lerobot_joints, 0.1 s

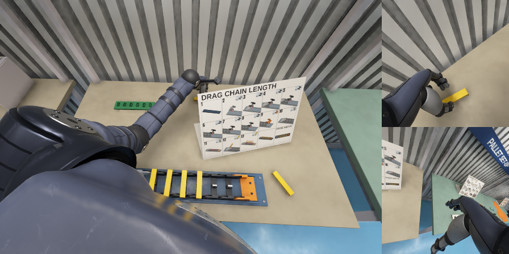R joints 80 98 -70 120 -98 65 -155, 441 -440 370, 0 0 -100, 100 0 0, 96, tips 15 -12 123, 21 106 124, 4 106 125, -13 107 122, -28 104 102. L joints 21 17 -8 79 10 -62 31, 629 298 58, 7 -16 -98, -93 -37 0, 35, tips 14 -21 125, 24 -71 125, 6 -72 125, -10 -40 66, -21 -39 59. Torso joints 865. Base. Camera 107 37 700, 43 28 -86, 55 -84 0
{"right_j1.pos": 80.5, "right_j2.pos": 97.7, "right_j3.pos": -69.7, "right_j4.pos": 119.6, "right_j5.pos": -98.3, "right_j6.pos": 64.7, "right_j7.pos": -155.2, "right_grip.pos": 100, "right_thumb_x.pos": 15.0, "right_thumb_y.pos": -12.1, "right_thumb_z.pos": 123.1, "right_index_x.pos": 21.1, "right_index_y.pos": 105.7, "right_index_z.pos": 124.2, "right_middle_x.pos": 4.0, "right_middle_y.pos": 106.3, "right_middle_z.pos": 125.3, "right_ring_x.pos": -12.5, "right_ring_y.pos": 106.7, "right_ring_z.pos": 121.6, "right_little_x.pos": -28.2, "right_little_y.pos": 104.4, "right_little_z.pos": 102.2, "left_j1.pos": 21.5, "left_j2.pos": 17.5, "left_j3.pos": -8.0, "left_j4.pos": 79.3, "left_j5.pos": 10.2, "left_j6.pos": -61.6, "left_j7.pos": 31.0, "left_grip.pos": 37, "left_thumb_x.pos": 14.5, "left_thumb_y.pos": -21.3, "left_thumb_z.pos": 124.6, "left_index_x.pos": 24.1, "left_index_y.pos": -71.4, "left_index_z.pos": 124.9, "left_middle_x.pos": 6.5, "left_middle_y.pos": -71.6, "left_middle_z.pos": 125.2, "left_ring_x.pos": -9.6, "left_ring_y.pos": -40.2, "left_ring_z.pos": 65.8, "left_little_x.pos": -21.1, "left_little_y.pos": -39.0, "left_little_z.pos": 59.3, "t1.pos": 864.6, "forward.pos": 0.0, "left.pos": 0.0, "turn_left.pos": 0.0}

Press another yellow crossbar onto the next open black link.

{"right_j1.pos": 80.5, "right_j2.pos": 97.7, "right_j3.pos": -69.7, "right_j4.pos": 119.5, "right_j5.pos": -98.3, "right_j6.pos": 64.7, "right_j7.pos": -155.2, "right_grip.pos": 100, "right_thumb_x.pos": 14.9, "right_thumb_y.pos": -12.0, "right_thumb_z.pos": 123.1, "right_index_x.pos": 21.1, "right_index_y.pos": 105.6, "right_index_z.pos": 124.2, "right_middle_x.pos": 3.9, "right_middle_y.pos": 106.3, "right_middle_z.pos": 125.3, "right_ring_x.pos": -12.6, "right_ring_y.pos": 106.7, "right_ring_z.pos": 121.6, "right_little_x.pos": -28.2, "right_little_y.pos": 104.3, "right_little_z.pos": 102.2, "left_j1.pos": 20.9, "left_j2.pos": 16.7, "left_j3.pos": -8.3, "left_j4.pos": 76.0, "left_j5.pos": 9.5, "left_j6.pos": -57.7, "left_j7.pos": 30.9, "left_grip.pos": 36, "left_thumb_x.pos": 14.6, "left_thumb_y.pos": -20.6, "left_thumb_z.pos": 124.6, "left_index_x.pos": 24.0, "left_index_y.pos": -71.4, "left_index_z.pos": 124.9, "left_middle_x.pos": 6.5, "left_middle_y.pos": -71.4, "left_middle_z.pos": 125.1, "left_ring_x.pos": -9.7, "left_ring_y.pos": -40.4, "left_ring_z.pos": 65.1, "left_little_x.pos": -20.9, "left_little_y.pos": -38.9, "left_little_z.pos": 59.3, "t1.pos": 864.6, "forward.pos": 0.0, "left.pos": 0.2, "turn_left.pos": 0.0}
